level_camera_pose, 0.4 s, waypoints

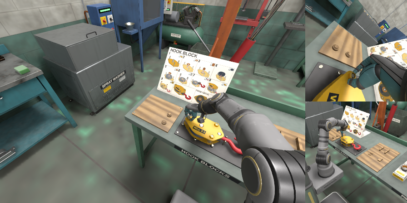R 190 528 426, 0 100 0, -53 0 85, 8, tips 13 25 105, 13 54 105, 5 36 62. Base. Camera 590, 0 70 72, 100 0 0
R548632356500600500447500585008t500500500i500500500m500500500 B500500500

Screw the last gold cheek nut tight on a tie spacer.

R548632356500600500506500600000t505534483i507465481m500500497
